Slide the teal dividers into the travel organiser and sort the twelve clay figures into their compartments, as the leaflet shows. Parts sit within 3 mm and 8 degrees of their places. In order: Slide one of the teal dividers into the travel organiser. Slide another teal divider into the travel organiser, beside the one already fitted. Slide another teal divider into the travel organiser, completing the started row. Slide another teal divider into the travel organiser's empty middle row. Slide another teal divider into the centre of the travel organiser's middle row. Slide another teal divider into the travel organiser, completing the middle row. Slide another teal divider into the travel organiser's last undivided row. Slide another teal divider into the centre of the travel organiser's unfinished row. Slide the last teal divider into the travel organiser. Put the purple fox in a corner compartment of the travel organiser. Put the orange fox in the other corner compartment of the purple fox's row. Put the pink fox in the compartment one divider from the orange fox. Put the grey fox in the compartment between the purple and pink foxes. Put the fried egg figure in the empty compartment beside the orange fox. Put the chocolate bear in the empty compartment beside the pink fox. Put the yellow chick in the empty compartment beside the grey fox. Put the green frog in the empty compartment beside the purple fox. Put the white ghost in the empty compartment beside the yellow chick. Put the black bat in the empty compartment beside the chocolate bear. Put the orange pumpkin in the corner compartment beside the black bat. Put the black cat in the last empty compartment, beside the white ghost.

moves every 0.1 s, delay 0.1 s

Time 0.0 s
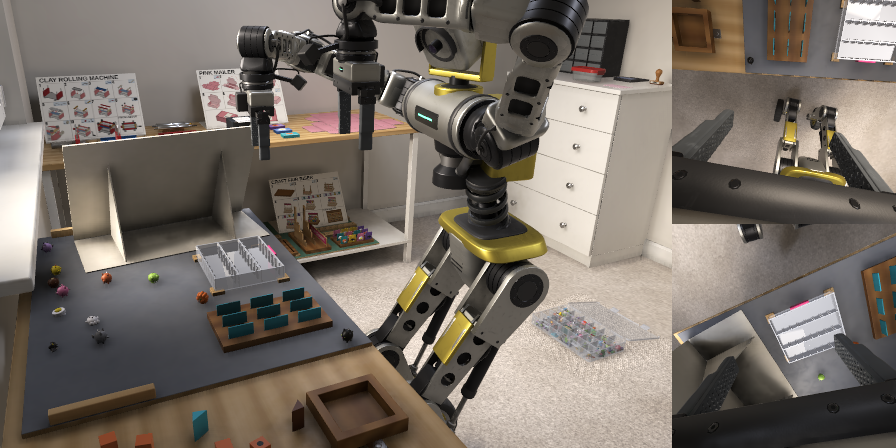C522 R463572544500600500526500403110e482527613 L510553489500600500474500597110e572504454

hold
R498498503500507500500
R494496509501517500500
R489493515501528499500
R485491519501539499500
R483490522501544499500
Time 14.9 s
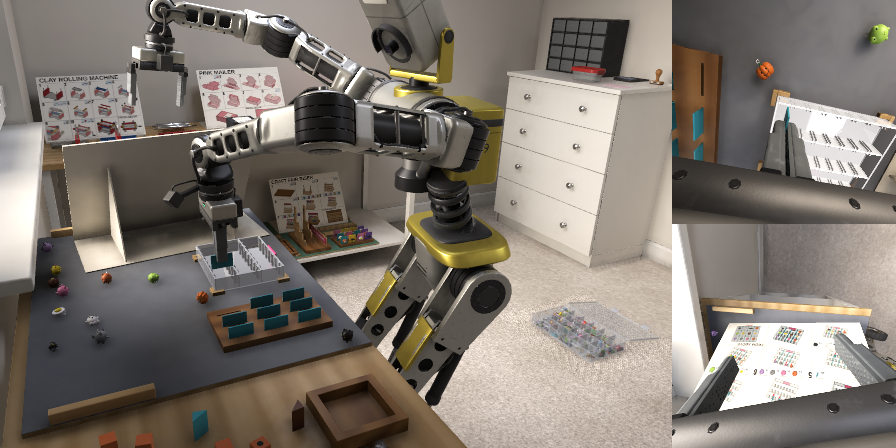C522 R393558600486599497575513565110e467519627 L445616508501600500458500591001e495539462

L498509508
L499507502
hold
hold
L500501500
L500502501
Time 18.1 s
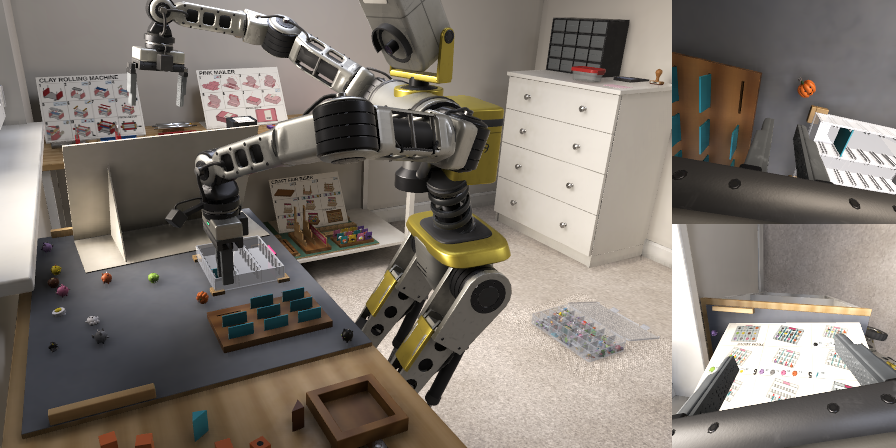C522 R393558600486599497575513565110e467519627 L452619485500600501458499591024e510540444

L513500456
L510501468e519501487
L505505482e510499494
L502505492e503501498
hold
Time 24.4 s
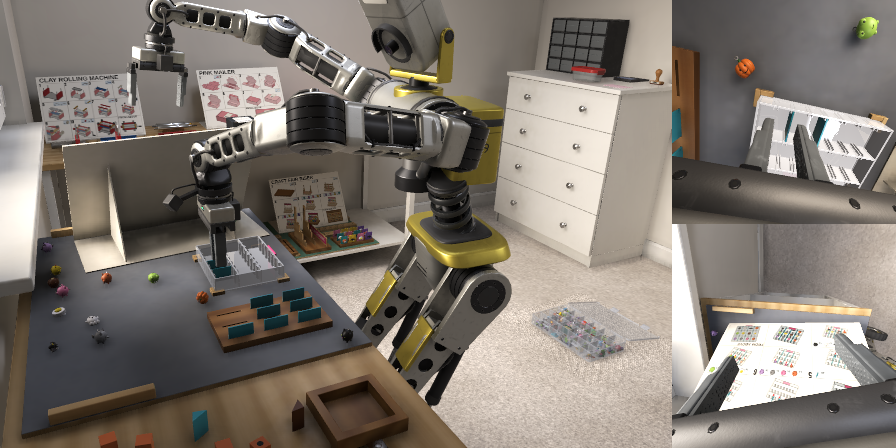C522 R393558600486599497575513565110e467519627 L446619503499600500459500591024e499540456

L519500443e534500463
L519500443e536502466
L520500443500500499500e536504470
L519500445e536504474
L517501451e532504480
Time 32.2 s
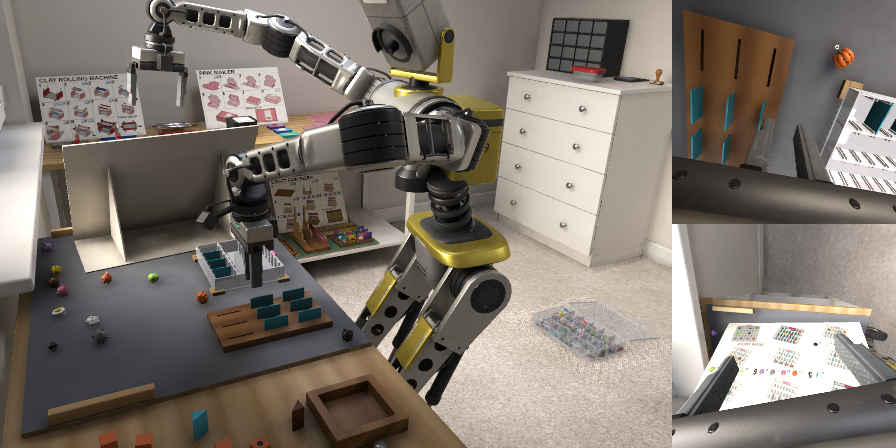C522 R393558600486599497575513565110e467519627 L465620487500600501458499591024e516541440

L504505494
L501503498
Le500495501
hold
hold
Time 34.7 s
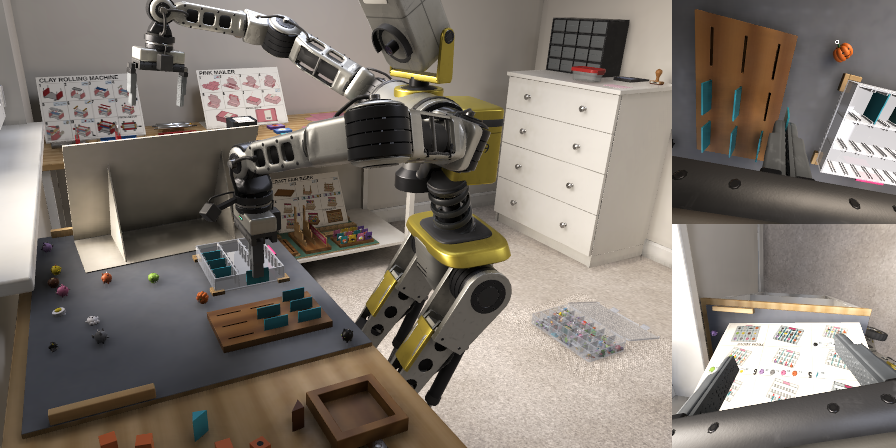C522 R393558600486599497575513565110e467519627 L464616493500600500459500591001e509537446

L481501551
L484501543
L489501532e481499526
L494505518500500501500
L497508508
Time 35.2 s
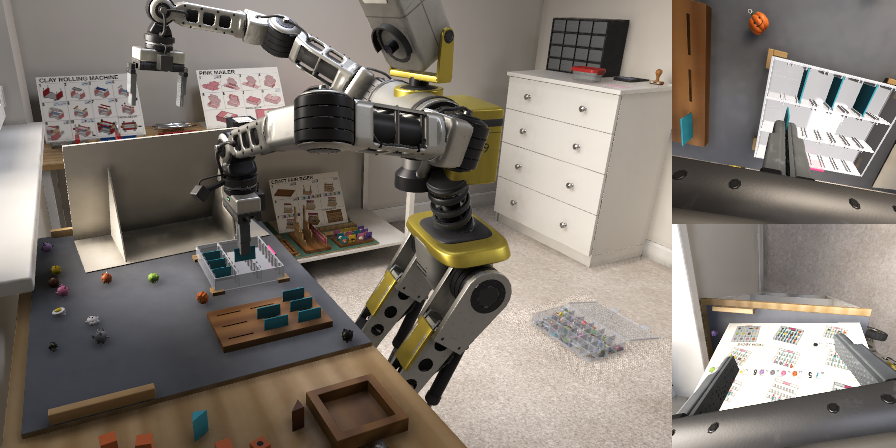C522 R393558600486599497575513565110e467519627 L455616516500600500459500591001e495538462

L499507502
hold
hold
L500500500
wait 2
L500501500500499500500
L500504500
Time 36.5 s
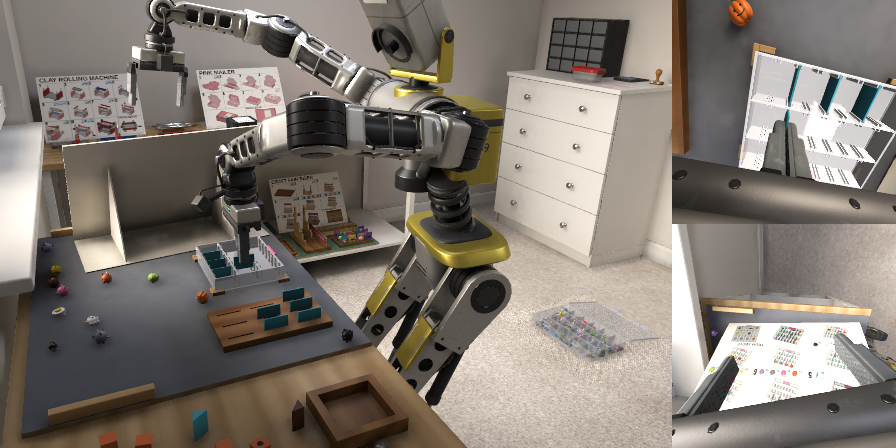C522 R393558600486599497575513565110e467519627 L455624517500600500458500591001e494542463

L500508500
L500504500
L500502500
hold
hold
L500501500500500500512
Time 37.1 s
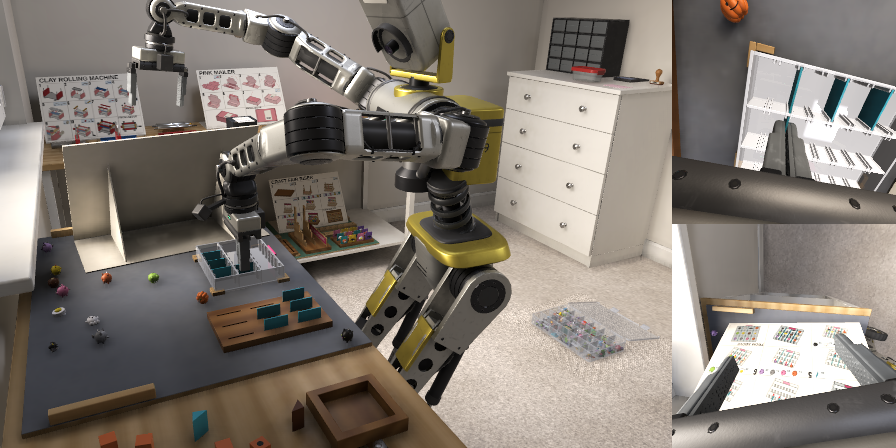C522 R393558600486599497575513565110e467519627 L455627517500600500458500591001e493544463

hold
hold
hold
L500495500
L500488500
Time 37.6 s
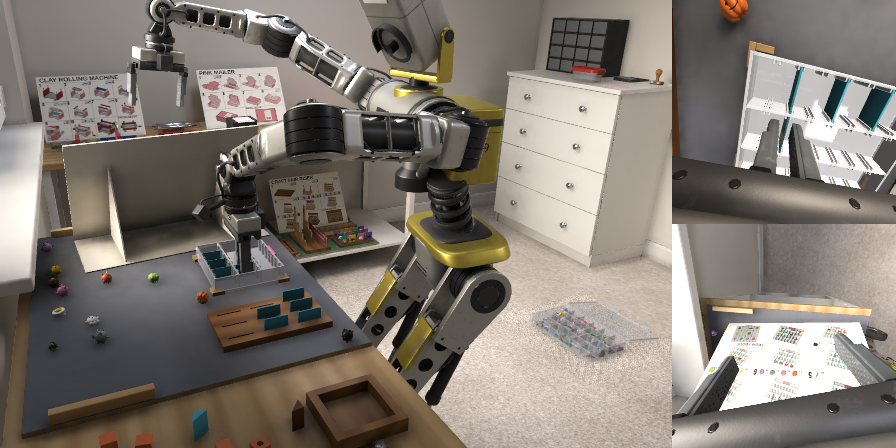C522 R393558600486599497575513565110e467519627 L455627517500600500458500591013e493543463

L500484498
L502484494
L506488485500500500511e511490487
L511494472e518491478
L515499460
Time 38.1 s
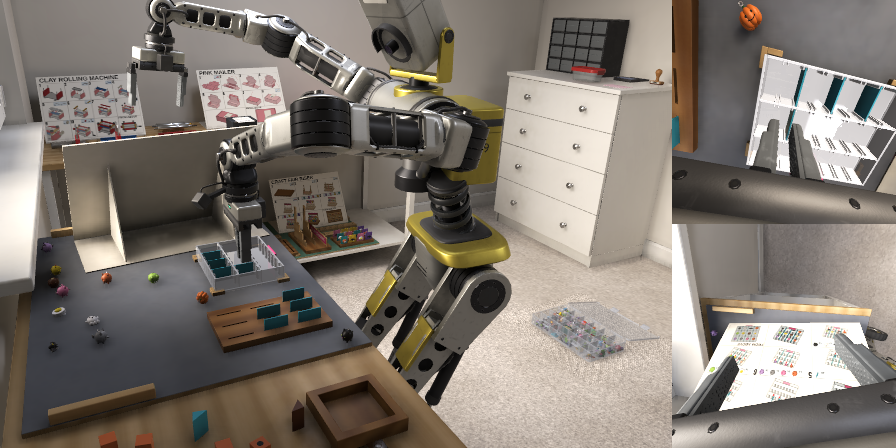C522 R393558600486599497575513565110e467519627 L457619512499600500458500591024e499539456

L518500452
L520500449500500499500
L520500448
L519500451e539501473
L516500458
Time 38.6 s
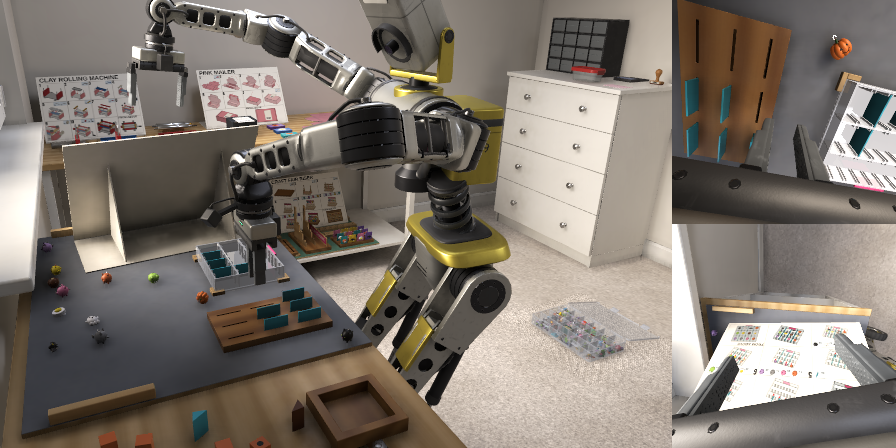C522 R393558600486599497575513565110e467519627 L468619485500600500458500591024e520540438

L512502470
L507505482
L502504492
L500502497
hold
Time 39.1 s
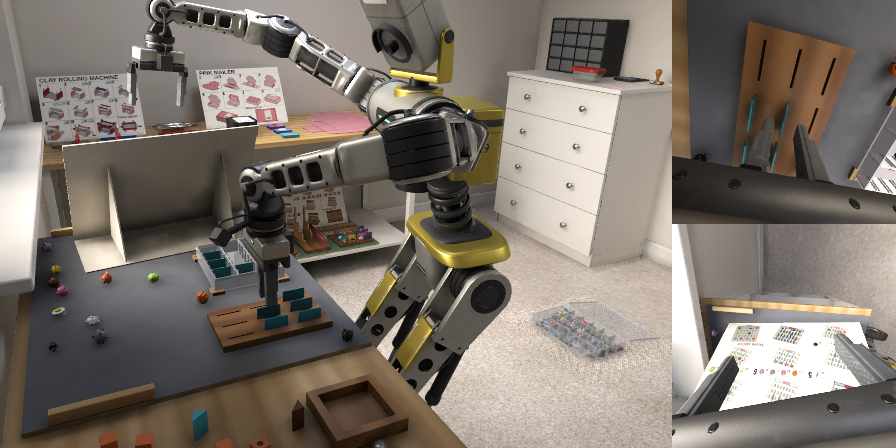C522 R393558600486599497575513565110e467519627 L472621473500600500458500591024e528542434

hold
hold
L500506501500501500500
L500512501
L500513500
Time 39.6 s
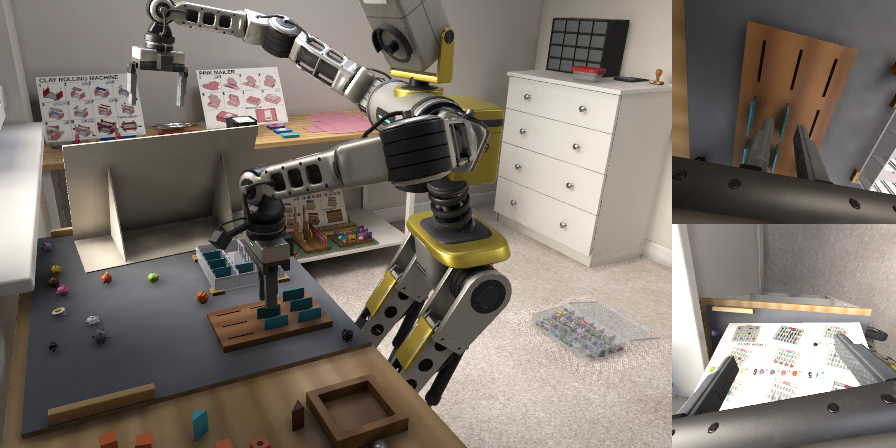C522 R393558600486599497575513565110e467519627 L472623473500600500459500591024e527542434

L500511500
hold
L500502500500500500476
hold
hold
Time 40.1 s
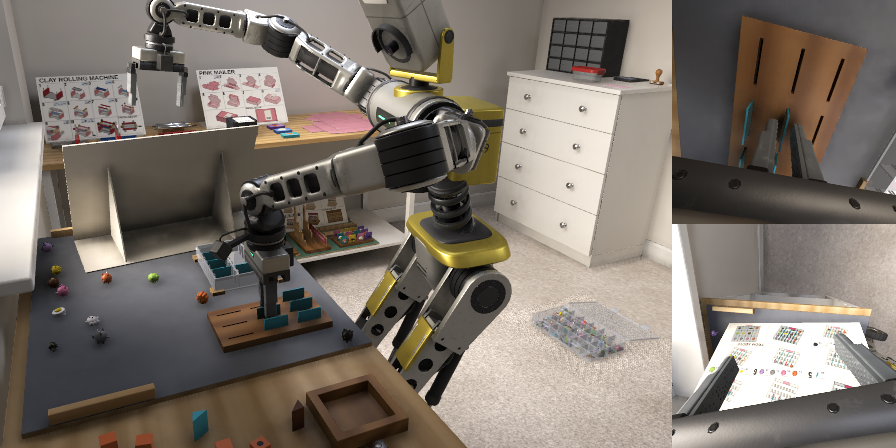C522 R393558600486599497575513565110e467519627 L472627473500600500459500591002e526544434

hold
L500499500
L500492500
L500484501
L500478501
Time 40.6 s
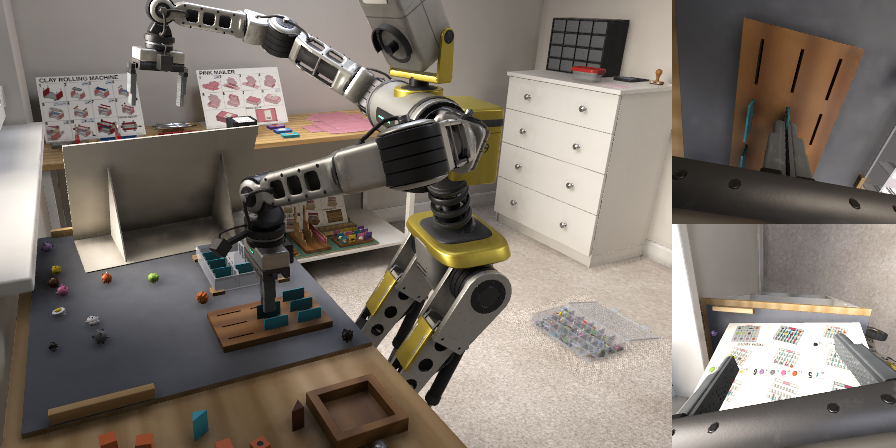C522 R393558600486599497575513565110e467519627 L472624473500600500459500591001e526544434

L499477503e504489500
L495484513e492489506
L490493525e479492512
L484498539e466494520
L480500550e458495528
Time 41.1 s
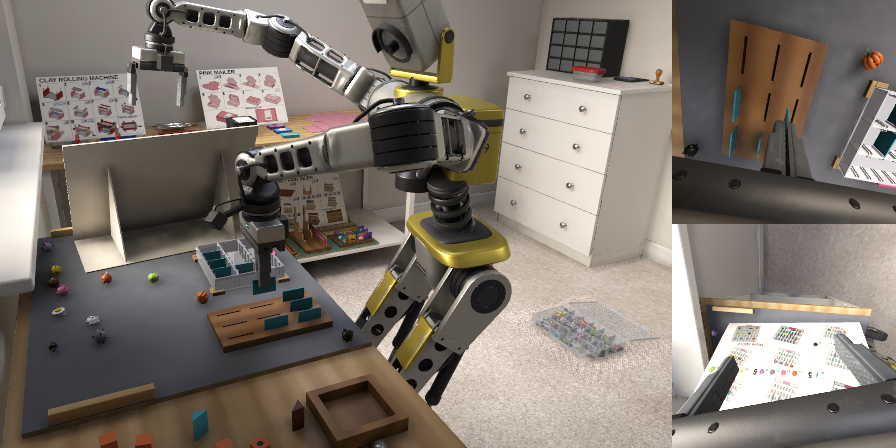C522 R393558600486599497575513565110e467519627 L468616484500600500459500591001e519538439

L478500556e455495536
L477500558e457497540
L477500558e461499543
L479500556501500500500e466502544
L481500548e474503539
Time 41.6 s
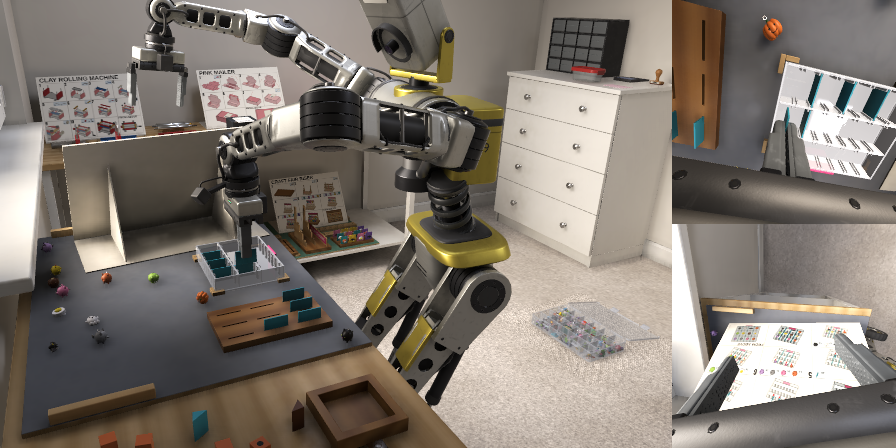C522 R393558600486599497575513565110e467519627 L455616516501600500459500591001e496537461

L485501537
L491505522
L496509509
L499507502
hold
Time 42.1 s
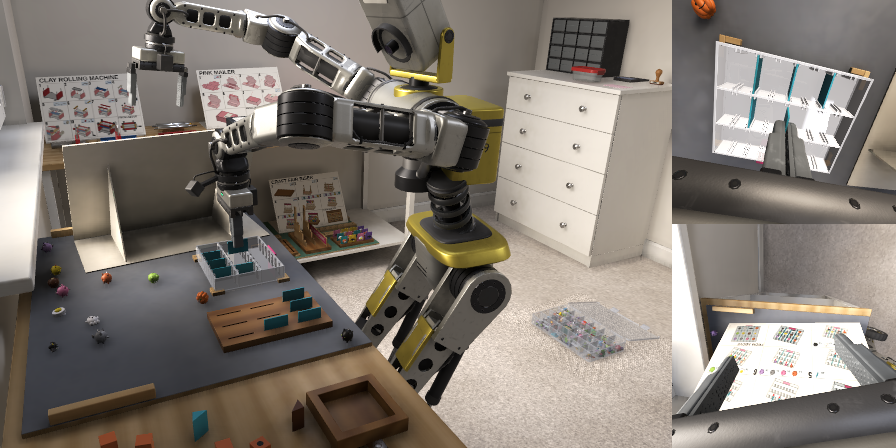C522 R393558600486599497575513565110e467519627 L451618527501600500459500591001e490540471

L500500500
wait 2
L500501499
L499502499500499500500
L499504499
L500506500
L500509500
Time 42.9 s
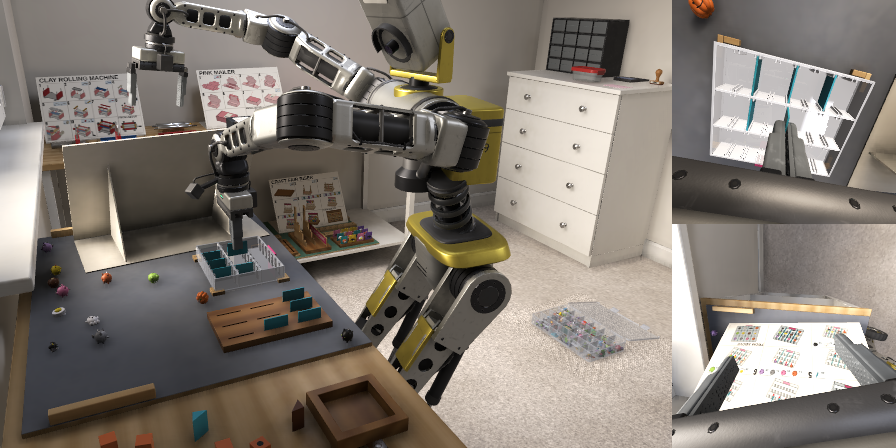C522 R393558600486599497575513565110e467519627 L450620527500600500458500591001e490541471

L500513500
L500514500
L500512500
L500508500
L500504500
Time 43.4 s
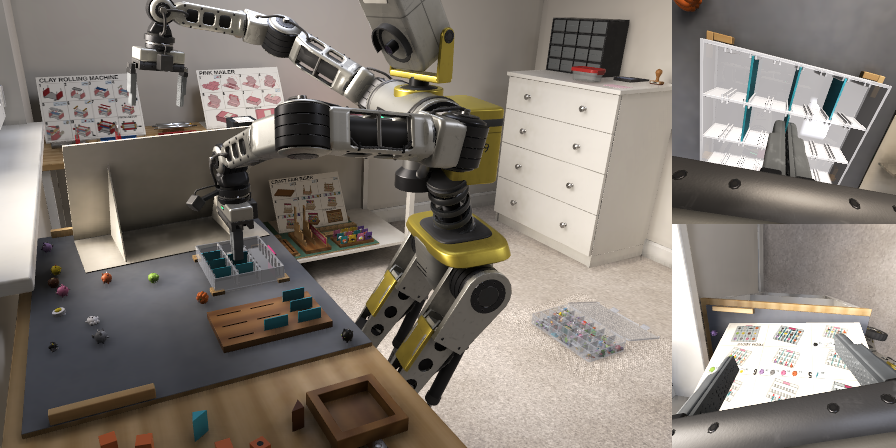C522 R393558600486599497575513565110e467519627 L450626527500600500458500591001e489545472

hold
hold
L500501500500500500512
hold
hold
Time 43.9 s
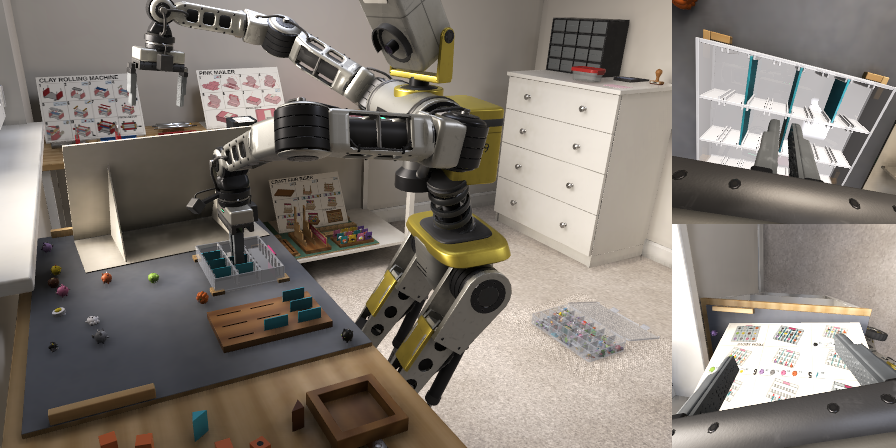C522 R393558600486599497575513565110e467519627 L450627527500600500458500591013e488545472

hold
L500498500
L500491500
L501484499
L503483494
L505486487500500500511e508488488
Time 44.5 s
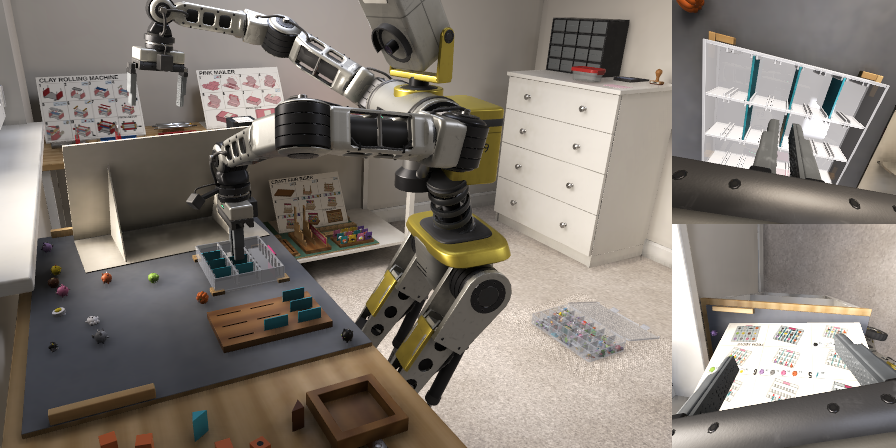C522 R393558600486599497575513565110e467519627 L450623526500600500458500591013e489543471

L510492473e514490477
L516498459e522494465
L520500449e529495459
L522500445
L523500444
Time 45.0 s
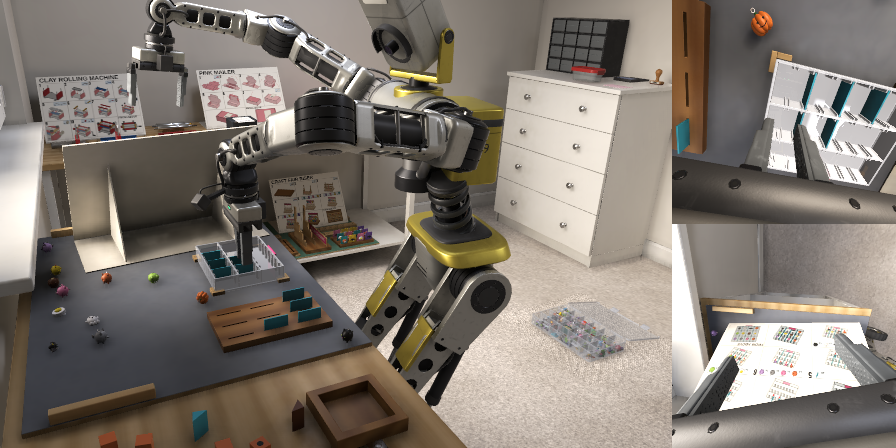C522 R393558600486599497575513565110e467519627 L458620509500600500458500591024e499538456

L523501444
L522500444e545502466
L522500445e546503471
L520500450499500500500
L518501457e539515481
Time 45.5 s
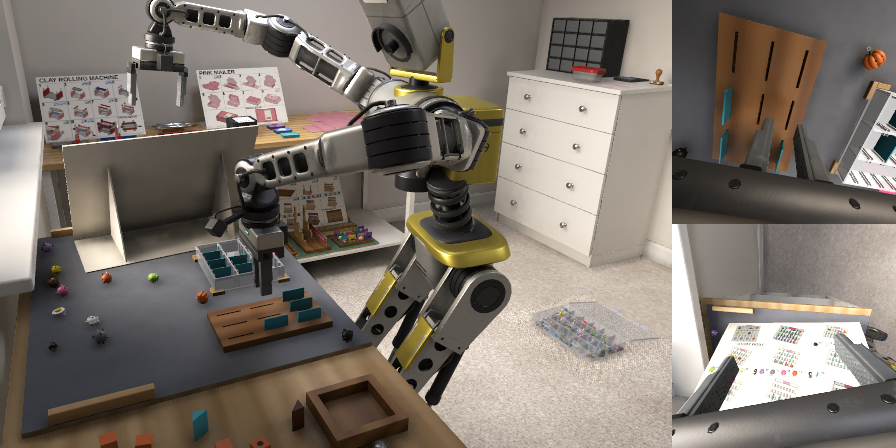C522 R393558600486599497575513565110e467519627 L472620475500600501458499591024e529541433

L512503471e527513488
L506505485e512507495
L501503494
hold
L500501500
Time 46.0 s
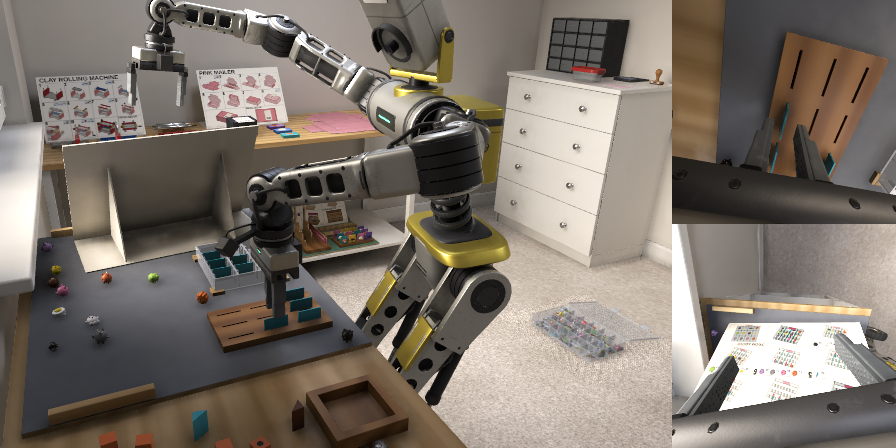C522 R393558600486599497575513565110e467519627 L476621464500600500458500591024e537545430

hold
L500501501
L500505501500501500500
L501511501
L500512500500501500500
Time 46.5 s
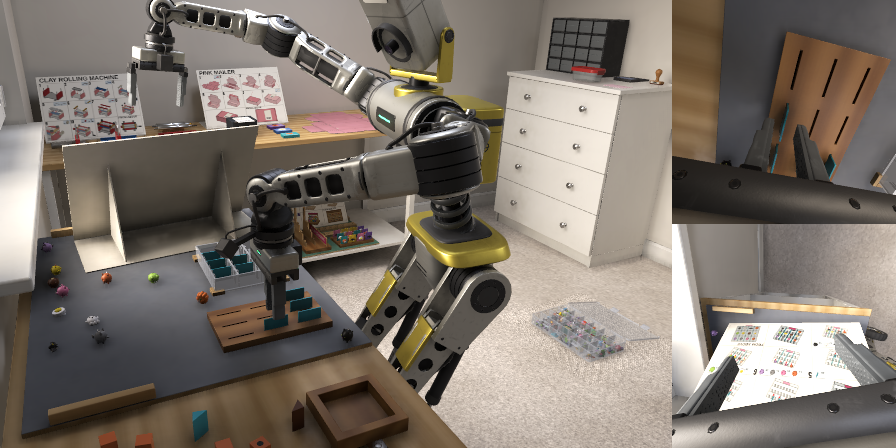C522 R393558600486599497575513565110e467519627 L477623464500600500459500591024e536546430

L500511500
L500506500
L500502500500500500476
hold
hold
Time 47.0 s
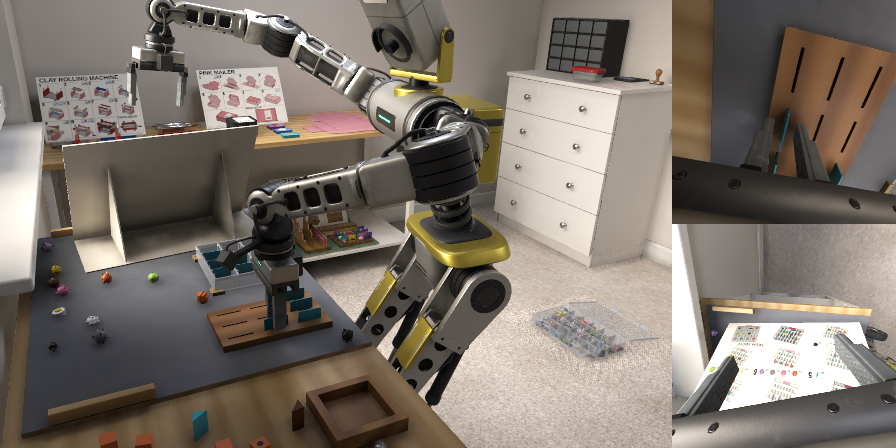C522 R393558600486599497575513565110e467519627 L477627464500600500459500591020e535547430

hold
L500499500
L500493500
L500485500
L500479500
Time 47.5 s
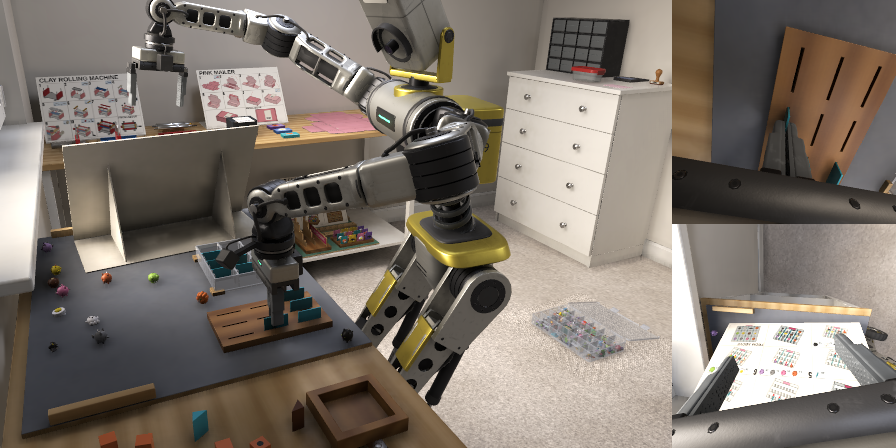C522 R393558600486599497575513565110e467519627 L477625464500600500459500591001e535547430

L499477502
L496483510
L492491520
L486497534e471489512
L481500545e459488520
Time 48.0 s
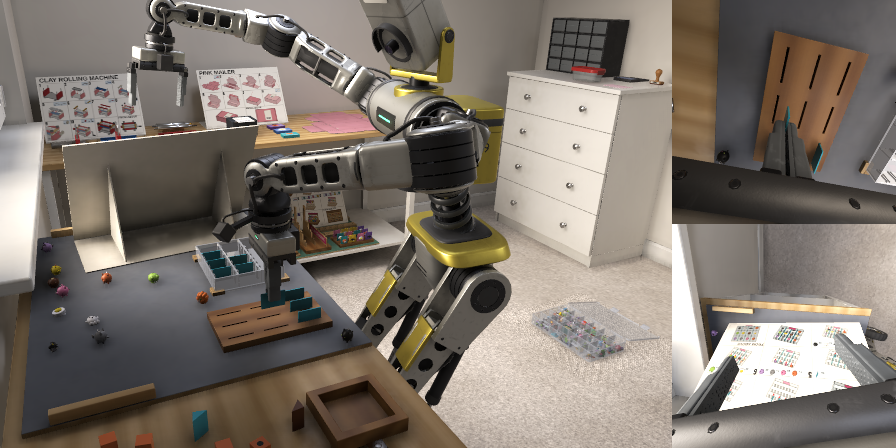C522 R393558600486599497575513565110e467519627 L474616471500600500459500591001e529542433

L479500551e455491525
L478500554501499500500e455495529
L478500555e456496534
L478500555e459498537
L478500555e462500540
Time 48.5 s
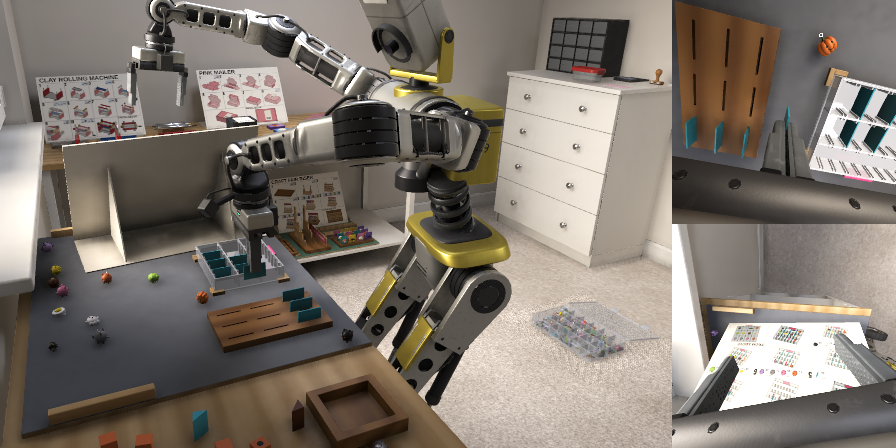C522 R393558600486599497575513565110e467519627 L462616500501600500459500591001e504539450

L478500554e466500543
L478500554500500501500
L478500552
L482500544
L487501533
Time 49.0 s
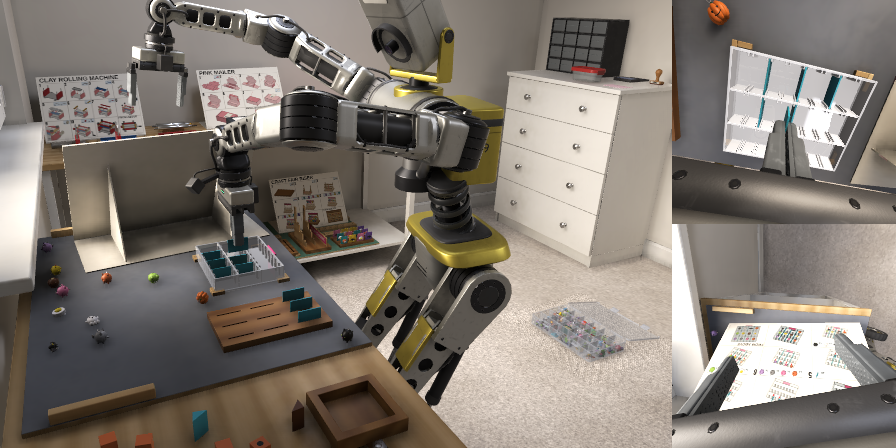C522 R393558600486599497575513565110e467519627 L449616529500600500459500591001e488541475

L492506518
L496509507
L498507502
hold
hold
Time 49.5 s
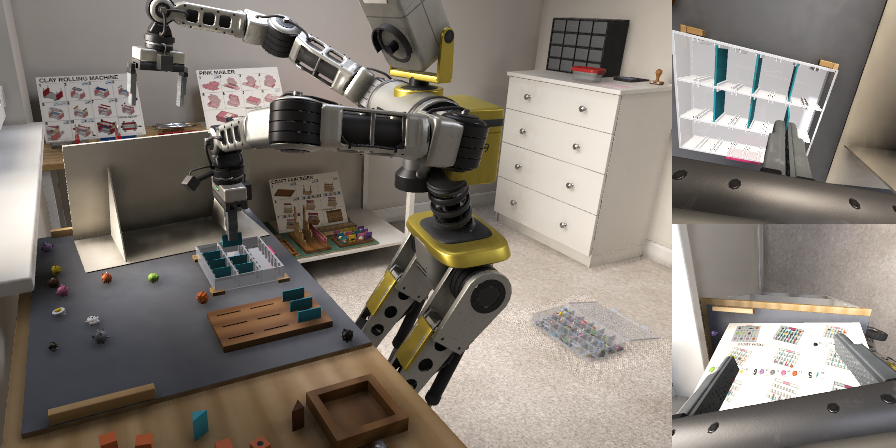C522 R393558600486599497575513565110e467519627 L446619537500600500459500591001e486544480

hold
hold
L501500499
L501500499500499500500
L500502499
L500506499
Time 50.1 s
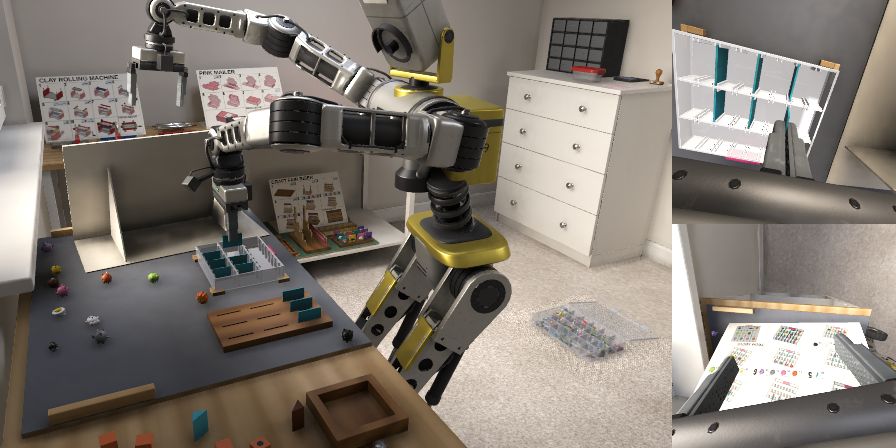C522 R393558600486599497575513565110e467519627 L446619536500600500458500591001e486544479

L500510500
L500513500e499504502
L500515500e499505502
L500512500e499504502
L500508500e499503502
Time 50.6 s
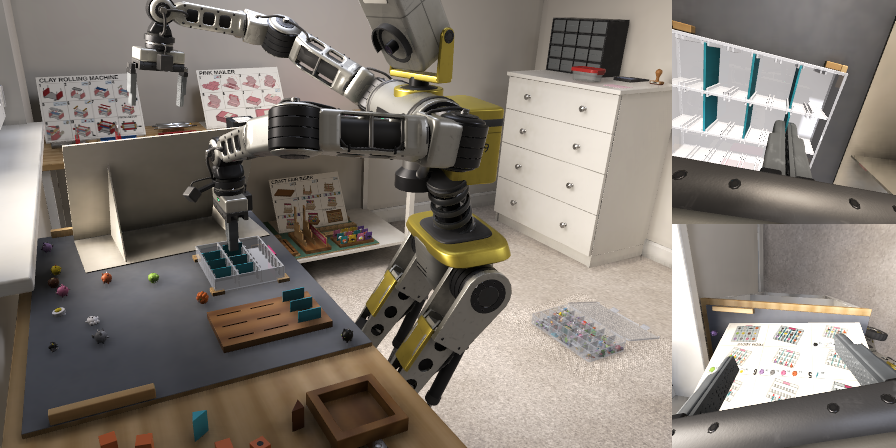C522 R393558600486599497575513565110e467519627 L446626536500600500458500591001e485547480

L500504500e500502500
L500502500
hold
hold
L500500500500500500512
hold
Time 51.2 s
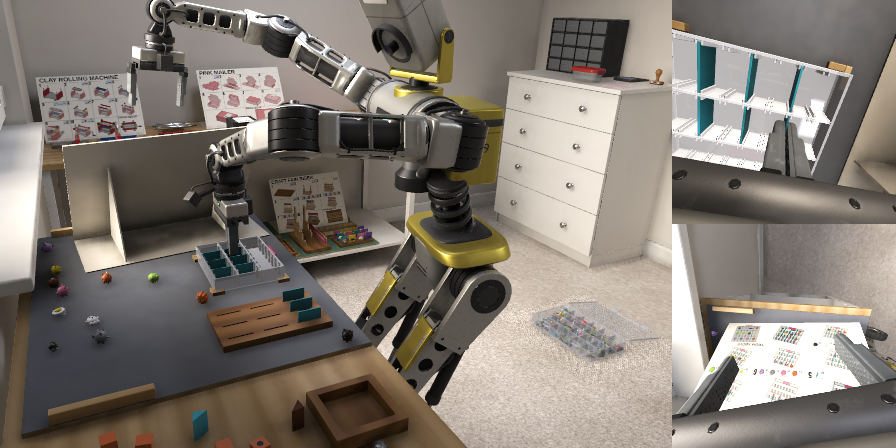C522 R393558600486599497575513565110e467519627 L446627536500600500458500591001e485547480

hold
hold
L500498500
L500492500
L501486499
L503484497
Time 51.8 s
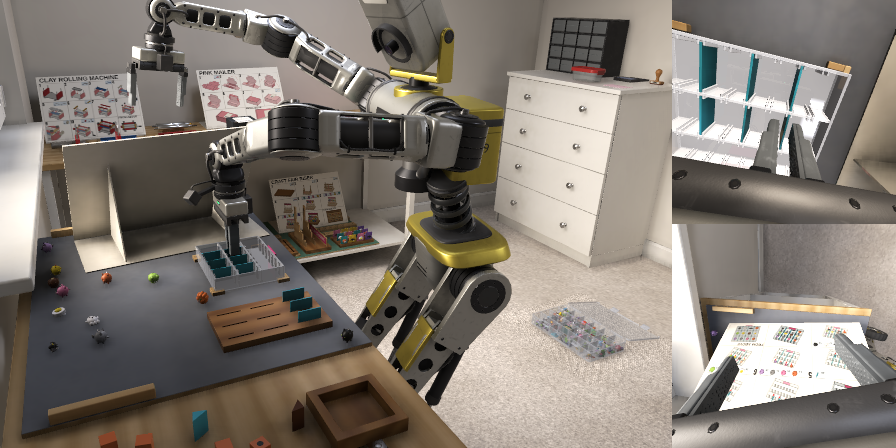C522 R393558600486599497575513565110e467519627 L446624536500600500458500591013e485546480

L506485492500500500511
L513491481
L521497470
L528500461e520491461
L532500457e526490457
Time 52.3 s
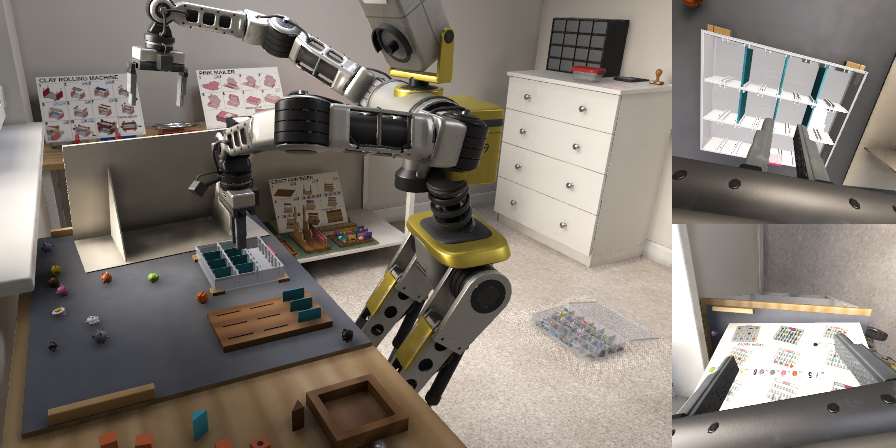C522 R393558600486599497575513565110e467519627 L452619528499600500458500591024e490542470

L533500456e530494457
L534500455e534496458
L534500454e539498459
L533500455e541500464
L529501461
